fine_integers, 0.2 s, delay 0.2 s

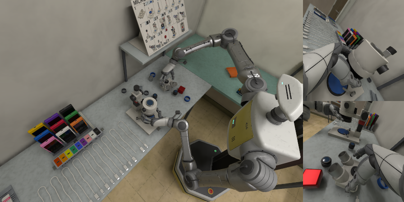R 592 -334 71, -20 17 -96, 59 81 2, 104, tips 9 -10 133, 25 112 135, 7 113 136, -11 43 71. L 631 12 128, 79 -57 -21, -58 -81 2, 80, tips 10 -1 134, 26 -96 135, 6 -97 135, -11 -46 60. Base. Camera 501 491 995, 13 -54 -83, -94 -34 7
59161,-33369,7067,-8926,-27492,-1422,10370,882,-969,13290,2527,11217,13494,681,11296,13553,-1092,4320,7088,63064,1191,12849,20739,-6546,16683,7972,1049,-90,13352,2556,-9626,13524,641,-9738,13516,-1064,-4610,6035,0,0,0

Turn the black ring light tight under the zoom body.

59176,-33284,7090,-8929,-27495,-1410,10322,837,-931,13330,2557,11172,13518,680,11262,13552,-1093,4314,7089,63178,1333,12865,18919,-9203,15054,9375,933,589,13334,2558,-10550,13527,641,-10499,13518,-1065,-4502,6533,9,6,-2
